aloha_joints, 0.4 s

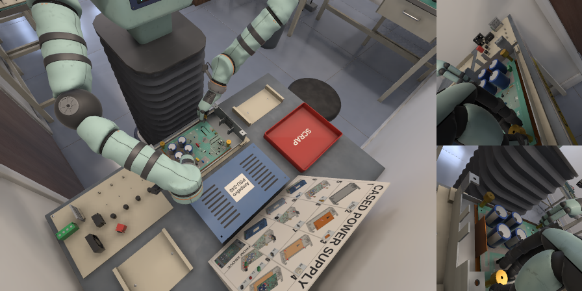R joints 56 37 -57 54 137 -113 -81, 468 -211 51, 0 1 -100, -75 66 0, 20, tips 12 23 104, 18 56 106, 3 55 106. L joints 92 26 -123 109 13 -29 101, 331 -26 47, 0 -1 -100, -31 95 -1, 9, tips 14 -27 105, 18 -48 106, 4 -49 105. Torso joints 323. Base. Camera 699 -352 731, -31 37 -88, 65 75 8
[1.607, 0.452, -2.152, 1.910, 0.235, -0.498, 1.759, 0.11, 0.014, -0.027, 0.105, 0.018, -0.048, 0.106, 0.004, -0.049, 0.105, 0.971, 0.640, -0.988, 0.950, 2.398, -1.965, -1.409, 0.25, 0.012, 0.023, 0.104, 0.018, 0.056, 0.106, 0.003, 0.055, 0.106, 0.323, 0.000, 0.000, 0.000]

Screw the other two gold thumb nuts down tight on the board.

[1.664, 0.349, -2.182, 1.556, -0.356, 0.516, 1.171, 0.00, 0.014, -0.042, 0.100, 0.017, -0.038, 0.102, 0.004, -0.045, 0.104, 1.085, 0.462, -1.098, 0.809, 2.372, -2.427, -1.806, 0.25, 0.012, 0.023, 0.104, 0.018, 0.056, 0.106, 0.003, 0.055, 0.106, 0.323, 0.000, 0.000, 0.000]
